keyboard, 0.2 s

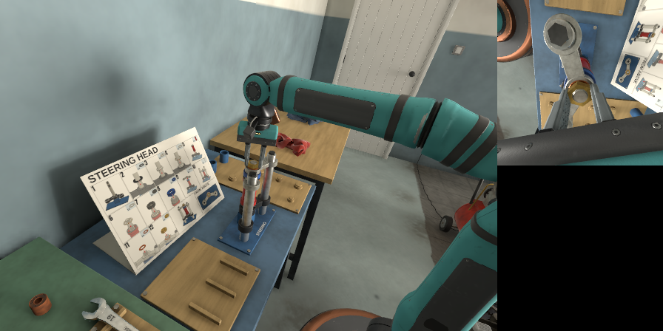R 57 392 661, 0 100 0, -99 0 10, 31. Camera 642, 6 52 85, 99 -11 0

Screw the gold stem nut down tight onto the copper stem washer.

> e24 x10
